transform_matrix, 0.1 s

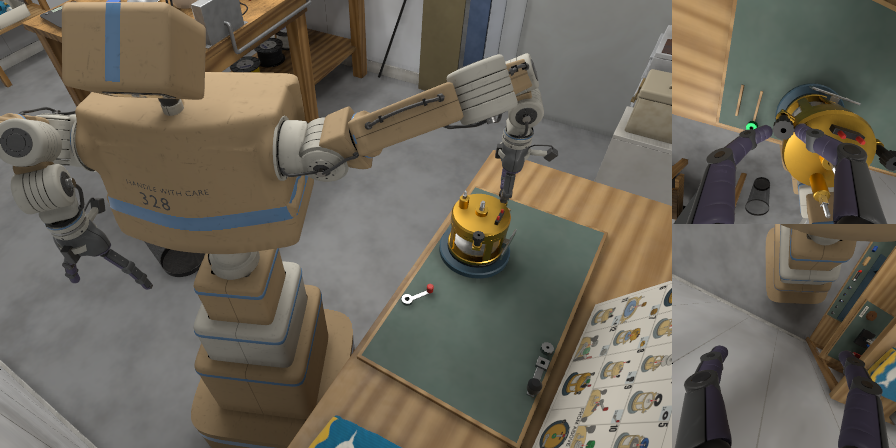R 265 -101 286, 0 0 -100, 0 100 0, 126, tips 0 -74 146, 0 74 147. L -146 652 169, 0 -1 -100, 100 -7 0, 25, tips 0 20 145, 0 -21 146. Base. Camera 727 460 999, -66 -16 -74, -15 98 -8
right matrix: -1.000 0.000 -0.002 0.265 0.000 1.000 -0.001 -0.101 0.002 -0.001 -1.000 0.286; gripper: 0.126; thumb: 0.000 -0.074 0.146; index: 0.000 0.074 0.147
left matrix: 0.071 0.997 0.000 -0.146 0.997 -0.071 -0.008 0.652 -0.008 0.000 -1.000 0.169; gripper: 0.025; thumb: 0.000 0.020 0.145; index: 0.000 -0.021 0.146
base: 0.000 0.000 0.000

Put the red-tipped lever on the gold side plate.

right matrix: -1.000 0.000 -0.003 0.265 0.000 1.000 -0.001 -0.101 0.003 -0.001 -1.000 0.286
left matrix: 0.071 0.997 0.000 -0.146 0.997 -0.071 -0.008 0.652 -0.008 0.000 -1.000 0.174; gripper: 0.029; thumb: 0.000 0.023 0.146; index: 0.000 -0.023 0.146
